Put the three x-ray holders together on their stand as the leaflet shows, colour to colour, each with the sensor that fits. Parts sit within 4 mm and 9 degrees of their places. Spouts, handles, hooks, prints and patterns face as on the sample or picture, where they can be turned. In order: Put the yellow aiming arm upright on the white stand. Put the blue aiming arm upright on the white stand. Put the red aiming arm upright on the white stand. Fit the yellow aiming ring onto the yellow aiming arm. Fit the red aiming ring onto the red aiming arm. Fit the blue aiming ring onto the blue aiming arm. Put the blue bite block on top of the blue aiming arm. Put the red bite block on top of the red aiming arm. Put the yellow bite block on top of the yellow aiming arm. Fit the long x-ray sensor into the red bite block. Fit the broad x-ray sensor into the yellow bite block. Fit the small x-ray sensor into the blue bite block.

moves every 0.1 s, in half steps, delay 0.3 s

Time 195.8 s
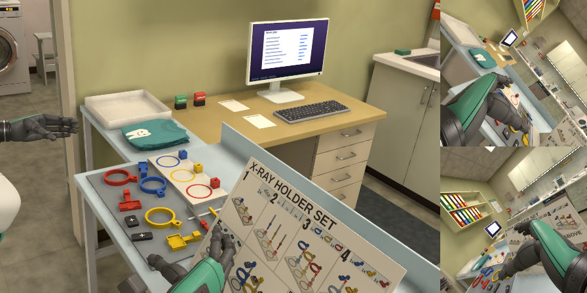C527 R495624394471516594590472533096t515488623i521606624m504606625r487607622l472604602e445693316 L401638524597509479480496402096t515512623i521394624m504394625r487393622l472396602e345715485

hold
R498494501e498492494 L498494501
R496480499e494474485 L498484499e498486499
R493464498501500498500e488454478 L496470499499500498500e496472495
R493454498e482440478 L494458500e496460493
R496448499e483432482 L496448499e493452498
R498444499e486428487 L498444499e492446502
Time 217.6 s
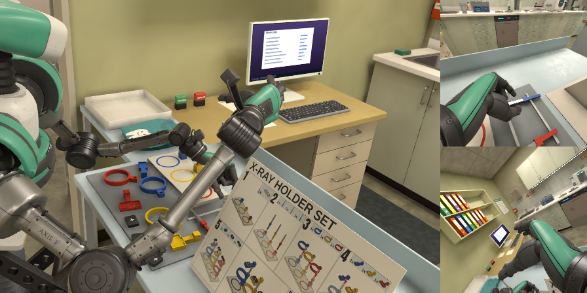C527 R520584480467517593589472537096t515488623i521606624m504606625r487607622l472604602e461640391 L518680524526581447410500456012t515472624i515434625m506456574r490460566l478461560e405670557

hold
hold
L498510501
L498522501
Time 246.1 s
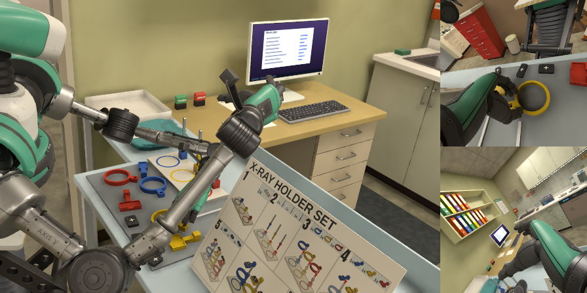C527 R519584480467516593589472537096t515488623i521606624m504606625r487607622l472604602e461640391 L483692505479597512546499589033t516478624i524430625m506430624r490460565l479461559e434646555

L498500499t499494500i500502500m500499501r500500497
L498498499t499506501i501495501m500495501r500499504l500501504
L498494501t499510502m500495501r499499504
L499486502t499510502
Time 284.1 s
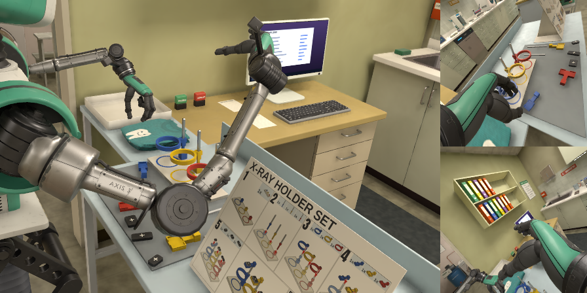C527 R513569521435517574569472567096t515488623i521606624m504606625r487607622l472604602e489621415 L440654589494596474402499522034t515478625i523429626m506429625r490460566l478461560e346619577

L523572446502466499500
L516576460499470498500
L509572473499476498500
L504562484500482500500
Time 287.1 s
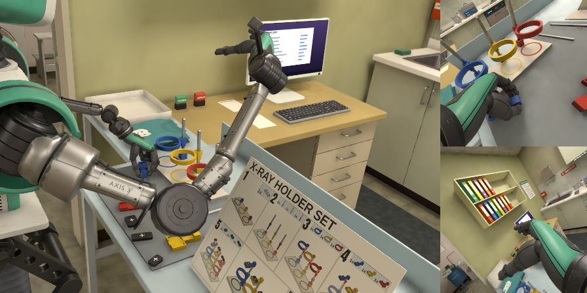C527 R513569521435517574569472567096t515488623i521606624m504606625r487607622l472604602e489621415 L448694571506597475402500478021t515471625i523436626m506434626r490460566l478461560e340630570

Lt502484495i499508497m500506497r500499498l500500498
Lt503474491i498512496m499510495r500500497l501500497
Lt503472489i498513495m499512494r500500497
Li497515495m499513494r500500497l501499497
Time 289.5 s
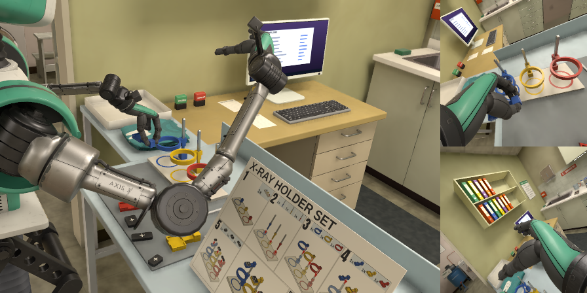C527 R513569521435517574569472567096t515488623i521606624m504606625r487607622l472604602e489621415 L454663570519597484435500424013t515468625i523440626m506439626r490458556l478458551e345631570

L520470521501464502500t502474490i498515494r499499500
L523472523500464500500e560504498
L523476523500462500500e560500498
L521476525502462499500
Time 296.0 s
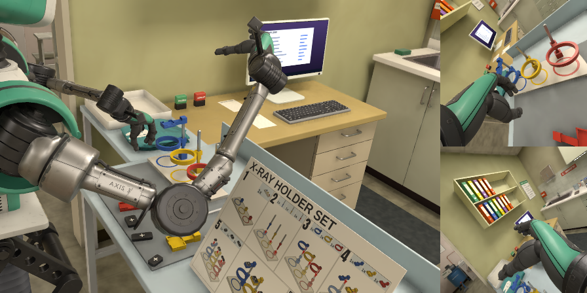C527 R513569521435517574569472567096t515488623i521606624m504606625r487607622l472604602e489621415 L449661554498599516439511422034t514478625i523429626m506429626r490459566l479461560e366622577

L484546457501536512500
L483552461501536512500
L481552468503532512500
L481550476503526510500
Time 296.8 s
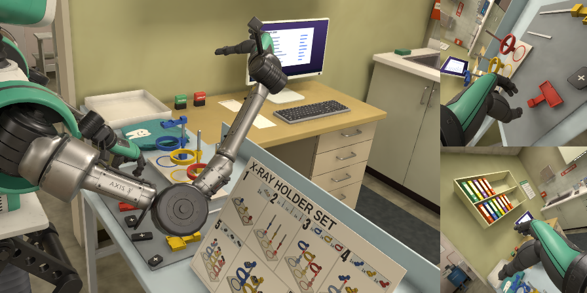C527 R513569521435517574569472567096t515488623i521606624m504606625r487607622l472604602e489621415 L440679539491597523408501461034t514478625i523429626m506429626r490459566l479461560e359625576

L500498500
hold
L500504500t501499500i500501500
L500514500
L502526499
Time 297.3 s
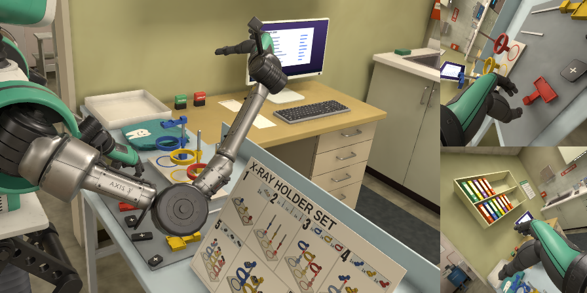C527 R513569521435517574569472567096t515488623i521606624m504606625r487607622l472604602e489621415 L439682538491597524406500465034t514478625i523429626m506429626r490459566l479461560e357625575

L502536499499498498500
L502540499
L500534500
L500524500
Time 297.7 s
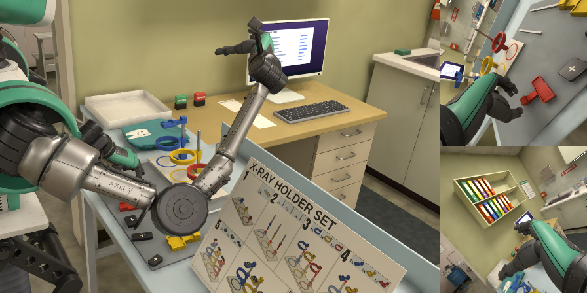C527 R513569521435517574569472567096t515488623i521606624m504606625r487607622l472604602e489621415 L440686538491597524407500464033t515477625i523429626m506429626r490459566l479461560e357627575

L500516500
L500510500
hold
hold
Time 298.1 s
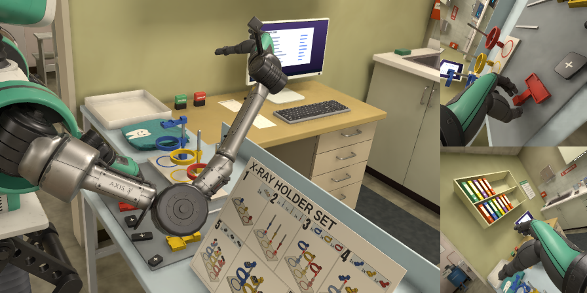C527 R513569521435517574569472567096t515488623i521606624m504606625r487607622l472604602e489621415 L440693539492597524407501464033t515477625i523429626m506429626r490459566l479461560e357629573

hold
Lt500494500i500506500m500506500
hold
Lt500494500i500507500m500506500
Lt500494500i500507500m500506500
Lt500495500i500507500m500506500
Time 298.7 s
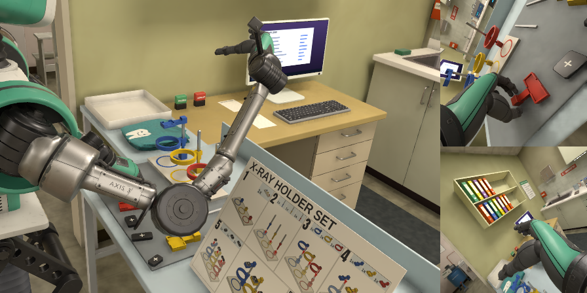C527 R513569521435517574569472567096t515488623i521606624m504606625r487607622l472604602e489621415 L440694539492597524407501464030t515476625i523431626m506430626r490459566l479461560e357630573

Lt500499499i500502499m500506499
Lt500494498i500504498m500503498
Lt501483495i499508497m499506497r500500498l500500498
Lt502474491i498512496m499509495r500500497
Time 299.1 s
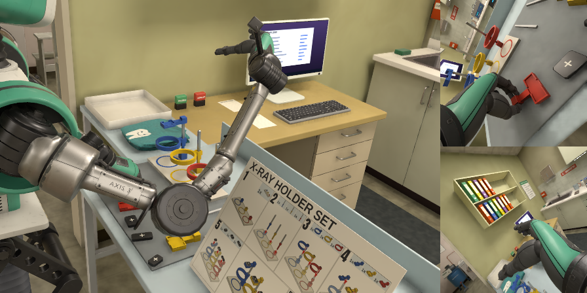C527 R513569521435517574569472567096t515488623i521606624m504606625r487607622l472604602e489621415 L440694539492597524407501464016t515470625i524439626m506438626r490459566l479461560e357630573

Lt503472489i498514495m499511494l501500497
Lr500500497
Lm500512495r500500497l501499498
Li497514495l500500498
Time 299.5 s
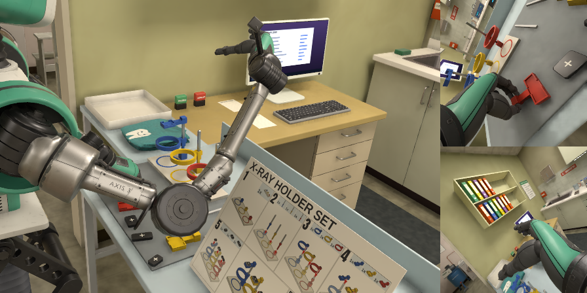C527 R513569521435517574569472567096t515488623i521606624m504606625r487607622l472604602e489621415 L440694539492597524407501464014t515469625i524440625m506439625r490459564l479461558e357630573

Lr500500497l500500498
hold
L499490498t504474490r500499497l500499498
L499472498
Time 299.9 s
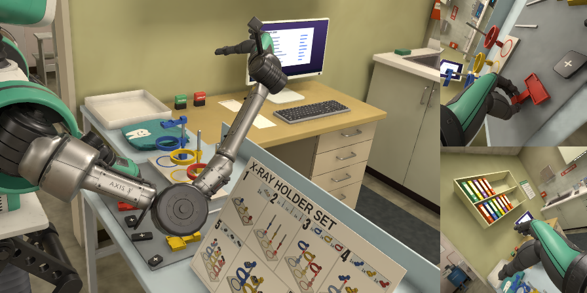C527 R513569521435517574569472567096t515488623i521606624m504606625r487607622l472604602e489621415 L440694539492597524407501464013t515468624i524440626m507439625r490460561l479460555e357630573

L502450501500506500500
L511430503500514500500r500499498l500499498
L522420506500524500500
L536416511498530501500e504454522
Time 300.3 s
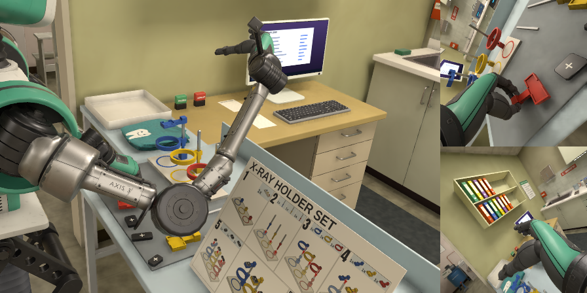C527 R513569521435517574569472567096t515488623i521606624m504606625r487607622l472604602e489621415 L440690538492597524407501464013t515468624i524440626m507439625r490459558l478459553e357629573

L545420513500534500500e508452521
L547426512500536500500
L549436513500538500500
L554446514498538501500
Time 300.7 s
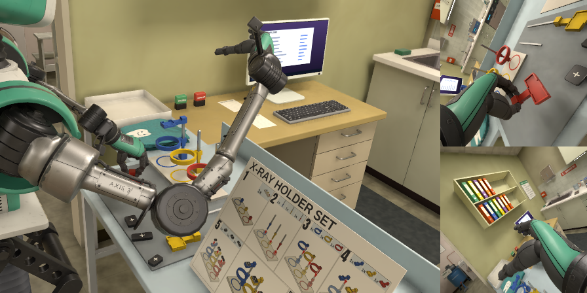C527 R513569521435516574569472567096t515488623i521606624m504606625r487607622l472604602e489621415 L446674540496597525402501482013t515468624i524440626m507439625r490458556l478458551e357622577

L559450517500538500500
L563454518500538500500
L565460517499538498500
L567462517499538498500
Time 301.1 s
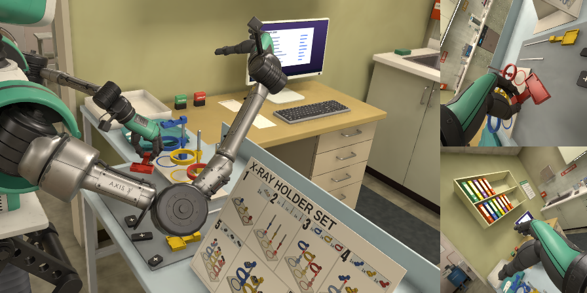C527 R513569521435517574569472567096t515488623i521606624m504606625r487607622l472604602e489621415 L457661543502597525400500509013t515468624i524440626m507439625r490458556l478458551e360614580

L567466519499538498500
L568470521499538498500
L570472520499538498500
L572474520500538500500
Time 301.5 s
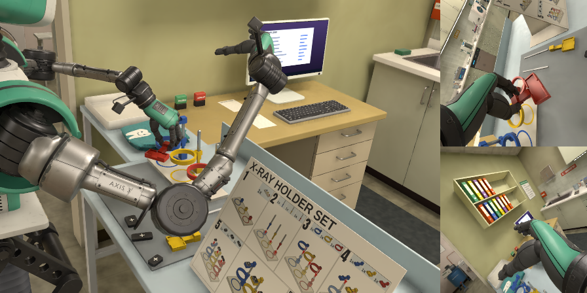C527 R513569521435517574569472567096t515488623i521606624m504606625r487607622l472604602e489621415 L471653546509597524407500536013t515468624i524440626m507439625r490458556l478458551e367611580

L576478521500538500500
L579484522502538499500
L579488522501536498500
L574496521499532498500e581488463
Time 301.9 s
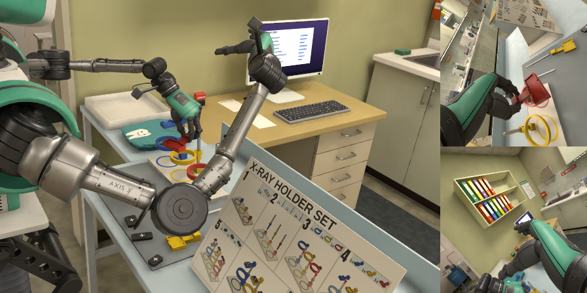C527 R513569521435517574569472567096t515488623i521606624m504606625r487607622l472604602e489621415 L486647551515597520420500560013t515468624i524440626m507439625r490458556l478458551e379610578

L561504517500526500500
L541514512502520499500
L521516507501514498500
L507510504
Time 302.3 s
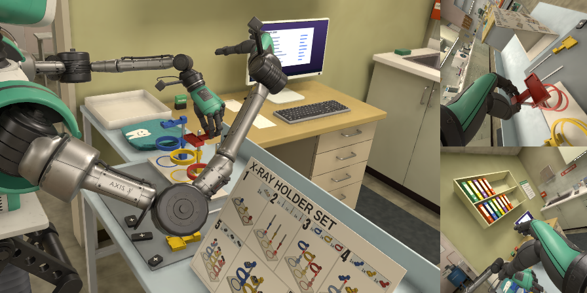C527 R513569521435517574569472567096t515488623i521606624m504606625r487607622l472604602e489621415 L503645555520597514438501578013t515468624i524440626m507439625r490458556l478458551e396608572

L501502502t505474490r500499500
hold
hold
L501508502499496502500
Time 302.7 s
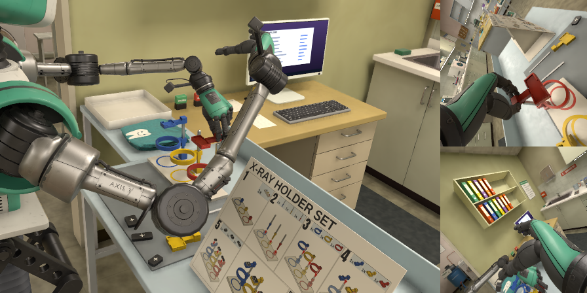C527 R513569521435517574569472567096t515488623i521606624m504606625r487607622l472604602e489621415 L507648556522597513445501583013t515468624i524440626m507439625r490458556l478458551e404608567

L501514504497494503500
L501516504497496503500
L501514502
L500514500
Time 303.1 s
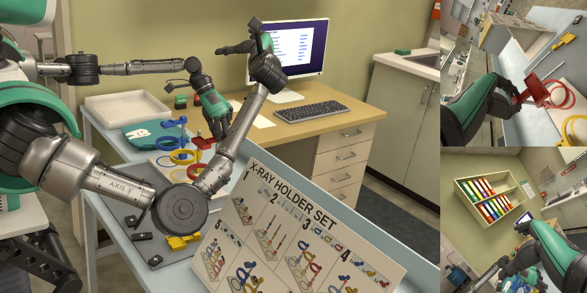C527 R513569521435517574569472567096t515488623i521606624m504606625r487607622l472604602e489621415 L507649556520597513443501582013t516468624i524440626m507440625r490457556l478458551e404608567

L500516500
L500516500
L501520502
L501524504
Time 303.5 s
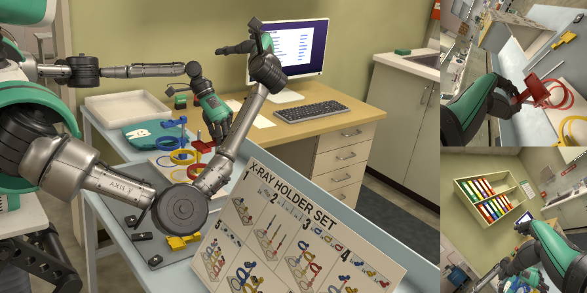C527 R513569521435517574569472567096t515488623i521606624m504606625r487607622l472604602e489621415 L507652557520597512442501582013t516468624i524440626m507440625r490457556l478458551e404610566

L502526506
L499528504
L499526504
hold
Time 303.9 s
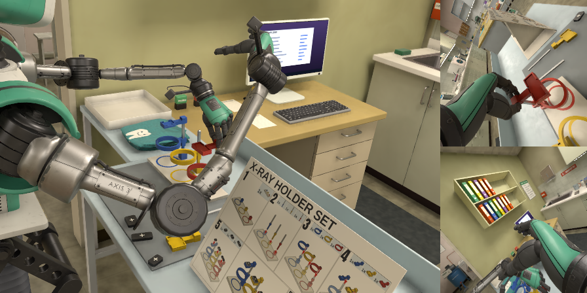C527 R513568521435517574569472567096t515488623i521606624m504606625r487607622l472604602e489621415 L507654557520597512442502582013t516468624i524440626m507440625r490457556l478458551e404611565

hold
hold
hold
L499508502t502486496i499508498m499506498
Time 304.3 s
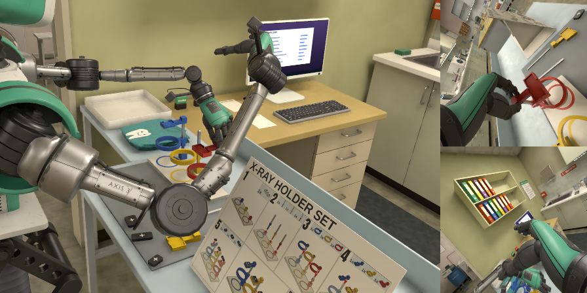C527 R513568521435517574569472567096t515488623i521606624m504606625r487607622l472604602e489621415 L508656557520597512442502582013t516468624i524440626m507440625r490457556l478458551e404612565

L499502502500500500500t501500500i500501500m500501500
L499502502t500501500i500499500m500499500
L499498502t500501500i500498500m500498500
L500480500t500501500i500498500m500498500
L498460494t500502500i500497500m500497500
L494454471t500507500i499492500m500492500r500500503l500501503
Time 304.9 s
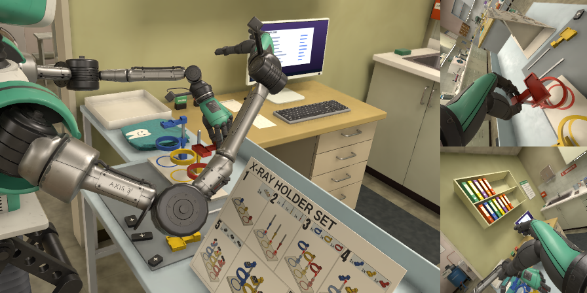C527 R513569521435517574569472567096t515488623i521606624m504606625r487607622l472604602e489621415 L508656557521597512443502582016t516470625i524439626m507439625r490457556l478458551e404612565

L488464443502502499500i499492500r500501504
L485484415502504501500t499505500r500502507l501502506e491498507
L483504399501506502500m499498500e493502504
L480522391500506500500r499499503l500500503
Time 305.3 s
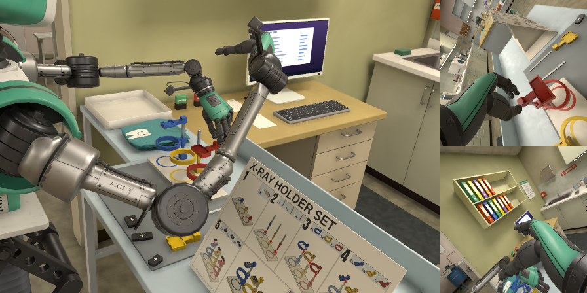C527 R513569521435517574569472567096t515488623i521606624m504606625r487607622l472604602e489621415 L507649555521597512442502582024t516473625i524434626m507434625r490457557l478459551e403610567

L481532393500506500500r500500502l500500502
L482538395500506500500r500500502
L480544398500506500500
L481550401500506500500r500501501l501500501
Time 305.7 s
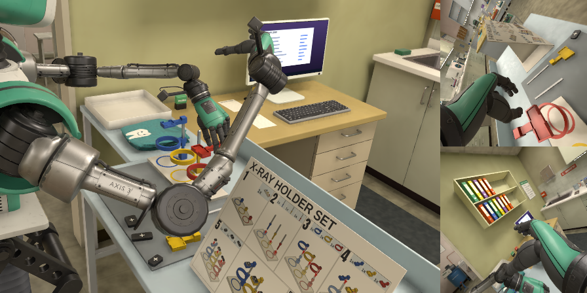C527 R513569521435516574569472567096t515488623i521606624m504606625r487607622l472604602e489621415 L504649535521597513445501584034t515478625i523429626m506429625r490459563l478461557e402610567

L482556405500508500500
L484564411
L485570417501506498500e513528473
L486574433e512528474
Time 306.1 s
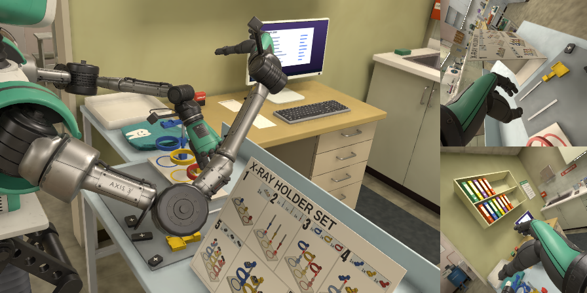C527 R513569521435517574569472567096t515488623i521606624m504606625r487607622l472604602e489621415 L500659514521597512449500586034t515478625i523429626m506429625r490459565l479461559e404616564

L491570453500504500500
L494560472
L497546488500502500500
L497526497
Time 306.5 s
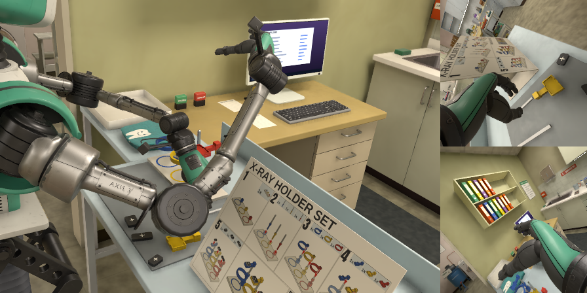C527 R513569521435517574569472567096t515488623i521606624m504606625r487607622l472604602e489621415 L497673497522597513452500588034t515478625i523429626m506429625r490460566l479461559e407622558

hold
L500500500
hold
L500502500t500499500i500501500
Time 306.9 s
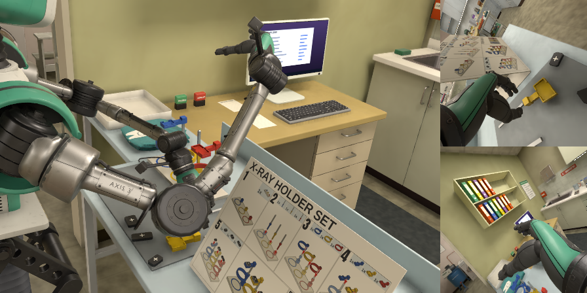C527 R513569521435517574569472567096t515488623i521606624m504606625r487607622l472604602e489621415 L496683493522597512454500589034t515478625i523429626m506429625r490460566l479461559e407626555

L500510500
L500520500
L500532500499502498500
L500538500
L500536500
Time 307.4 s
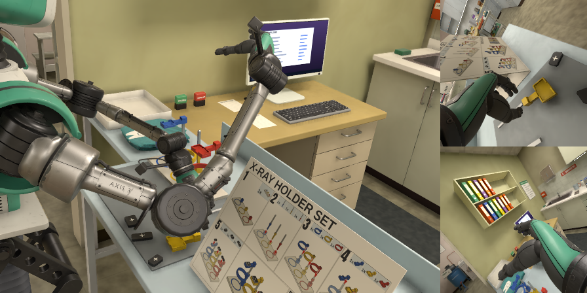C527 R513569521435517574569472567096t515488623i521606624m504606625r487607622l472604602e489621415 L496684493522597512454500589033t515477625i523429626m506429625r490460566l479461559e407627555

L502526499
L500518500
L500512500
hold
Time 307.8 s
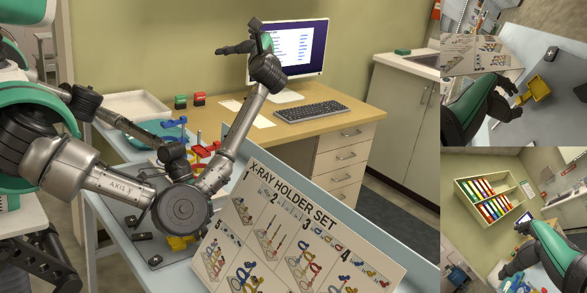C527 R513569521435517574569472567096t515488623i521606624m504606625r487607622l472604602e489621415 L496691493523597511454500589033t515477625i523429626m506429625r490460566l479461559e407630553

hold
hold
Lt500494500i500507500m500505500
hold
